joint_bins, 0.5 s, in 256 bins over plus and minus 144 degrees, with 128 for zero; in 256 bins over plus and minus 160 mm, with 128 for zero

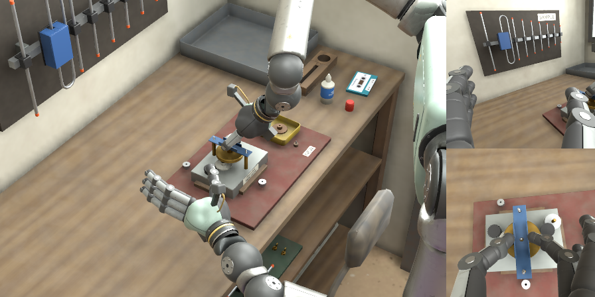R joints 115 21 -132 126 -68 -29 -55, 522 -190 110, 53 -20 -82, -40 -92 -3, 18, tips 0 -18 145, 23 85 141, 0 18 147, -23 84 142. L joints 0 9 5 114 -50 0 101, 577 72 224, 66 -74 14, -70 -67 -24, 126, tips 0 76 145, 23 -74 147, 0 -74 147, -23 -74 147. Torso joints 679. Base. Camera 278 1133 1249, 15 -74 -65, -98 -19 -1

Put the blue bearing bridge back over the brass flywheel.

128 128 128 128 128 128 128 54 128 123 129 128 128 128 128 135 129 128 128 128 128 128 128 128 128 128 128 255 128 128 128 128 128 128 128 128 128 128 128 128 128 128 128 128
